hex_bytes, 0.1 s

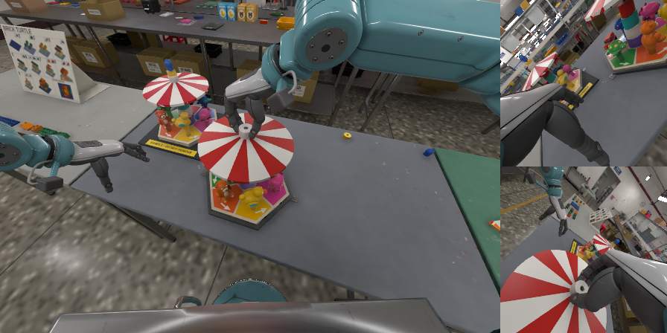R -12 244 292, -1 100 2, -81 -2 59, 23, tips 16 27 124, 21 64 125, 3 65 126. L -342 380 271, 0 100 0, -47 0 -88, 96, tips 15 12 123, 21 -106 124, 4 -106 125. Base. Camera 487, 0 79 61, 100 0 0

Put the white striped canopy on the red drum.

7FD7FE86E800800800EA4800800800800800800800800800800800800800800800000800800800800800800800800800800800800
